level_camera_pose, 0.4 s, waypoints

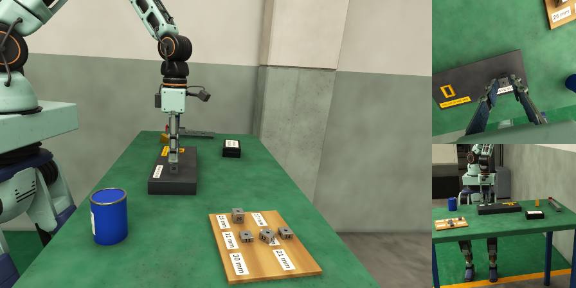R -105 245 707, 0 100 -1, 6 -1 -100, 34. Base. Camera 343, 2 29 96, 100 -6 0
R474561427500600499506499400034 B500500500

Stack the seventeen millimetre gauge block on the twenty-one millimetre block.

R474558427500600499506499400046
